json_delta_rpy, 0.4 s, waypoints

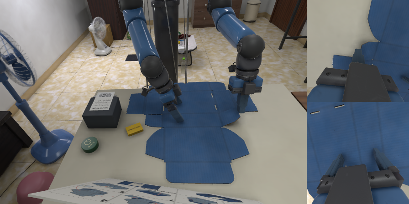R 585 36 819, 1 42 -91, 100 -2 0, 94. L 620 262 848, 27 1 -96, -1 -100 -1, 0. Base. Camera 1109 -7 1323, -75 -8 -65, -4 100 -8

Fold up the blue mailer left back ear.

{"right": {"position": {"x": -1.4, "y": -0.3, "z": -11.3}, "rotation": {"roll": 0.0, "pitch": -0.8, "yaw": 0.1}}, "left": {"position": {"x": 1.2, "y": -27.9, "z": 16.4}, "rotation": {"roll": -2.5, "pitch": 0.4, "yaw": 0.0}}, "base": {"forward": 0.0, "left": -0.2, "turn_left": 0.0}}
